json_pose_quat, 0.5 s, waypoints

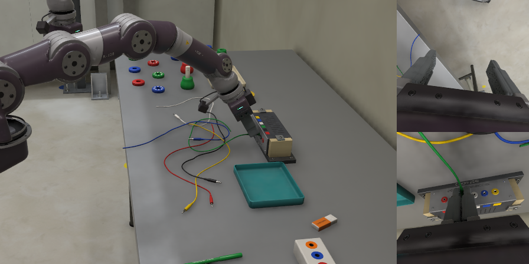R 648 -503 52, 33 -38 -87, 76 65 0, 7. L 411 -51 214, 0 0 -100, 0 100 0, 94. Camera -587 -1028 727, 77 44 -46, 51 -86 3
{"right": {"position": [0.648, -0.503, 0.052], "rotation": [0.234, 0.403, 0.878, -0.106], "gripper": 0.007}, "left": {"position": [0.411, -0.051, 0.214], "rotation": [0.001, 0.000, -1.000, 0.000], "gripper": 0.094}}

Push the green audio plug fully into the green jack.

{"right": {"position": [0.655, -0.512, 0.054], "rotation": [0.245, 0.402, 0.875, -0.111], "gripper": 0.000}}
